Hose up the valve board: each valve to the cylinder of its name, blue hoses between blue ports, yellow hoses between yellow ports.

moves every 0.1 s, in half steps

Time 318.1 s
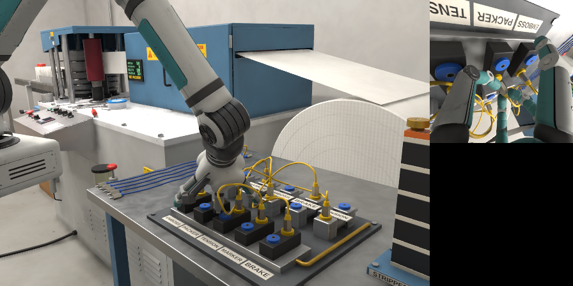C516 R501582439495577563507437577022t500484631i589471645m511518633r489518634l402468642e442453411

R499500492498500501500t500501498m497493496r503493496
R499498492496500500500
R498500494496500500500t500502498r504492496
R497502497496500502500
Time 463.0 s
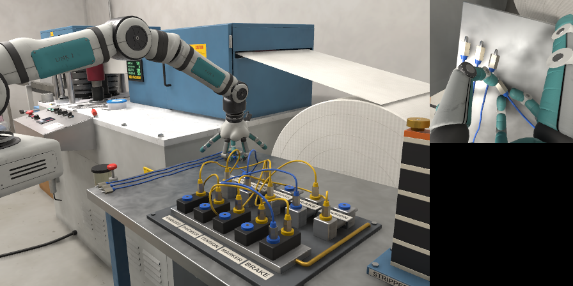C516 R517598558500597526502526403030t500477632i613463629m514519633r486519633l387464629e448496479

Rt500504500m497496500r503496500
Rt500504500m497496500r503496500
R499490498t500504500m497496500r503496500
R499480498t500499500m497496500r503496500
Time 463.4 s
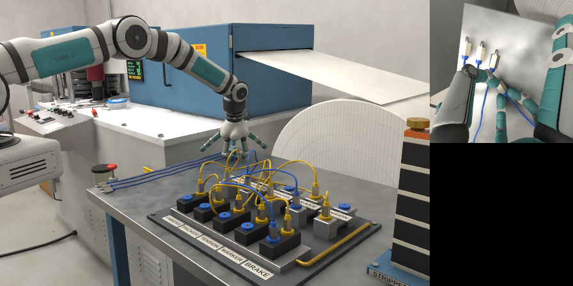C516 R517597558500597526502526403021t500481633i613463629m511515633r489515633l387464629e447495479

R499466498t500500499m499499499r501499499l501500500
R499456498t500502497i496501503m498498497r502498497l504501503
R499456498t500505497i494502505m497498496r503497496l506502505
R499462498i494502505l506502505
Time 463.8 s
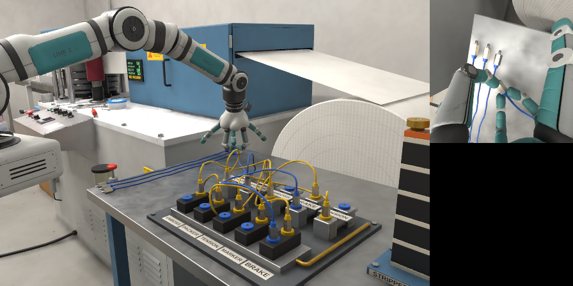C516 R517588558500597526502526403020t500481632i609465632m511514632r488514632l391465632e446491478

R499478498t500505498i494502505m496497497l506502505
R499492498i494502505r504497497l506502505
Ri494502505l506502504
Ri494502504l506502504
